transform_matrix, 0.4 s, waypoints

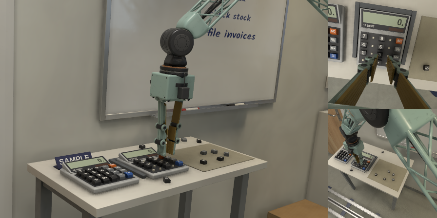R 868 -352 881, 1 0 -100, -100 0 -1, 28. Base. Camera 1762 560 1248, -68 -71 -19, -73 68 8
matrix: 0.003 -1.000 0.013 0.868 -1.000 -0.003 -0.004 -0.352 0.005 -0.013 -1.000 0.881; gripper: 0.028
base: 0.000 0.000 0.000

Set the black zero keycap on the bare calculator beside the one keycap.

matrix: -0.006 -1.000 -0.005 0.715 -1.000 0.006 0.001 -0.338 -0.001 0.005 -1.000 0.871
